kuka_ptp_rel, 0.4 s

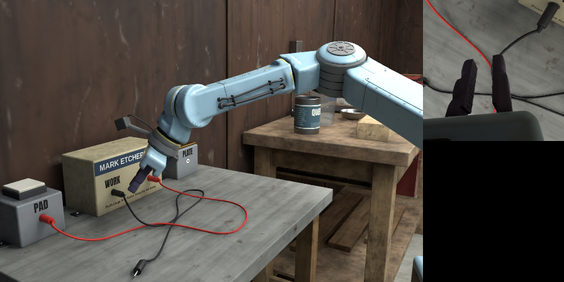R joints -129 -67 -106 90 114 -47 33, 720 -95 95, 56 19 -80, 32 -95 0, 21. Torso joints 515. Base. Camera 366 652 372, 24 -94 -23, -97 -25 -1

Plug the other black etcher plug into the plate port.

PTP_REL {A1 0.61, A2 -5.44, A3 7.65, A4 1.24, A5 12.57, A6 -6.94, A7 -26.40}
